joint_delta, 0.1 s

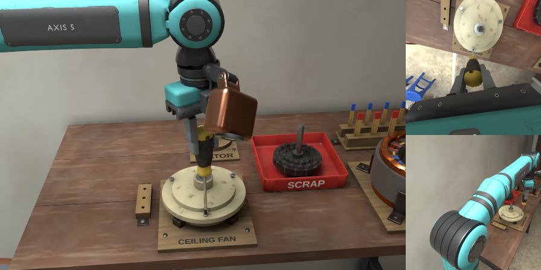R joints -19 2 89 -3 88 61, 649 193 230, 5 -4 -100, 66 75 0, 31. Camera 841 -394 639, -26 80 -53, 95 30 -3

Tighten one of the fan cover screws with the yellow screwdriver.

R498510491496524881491
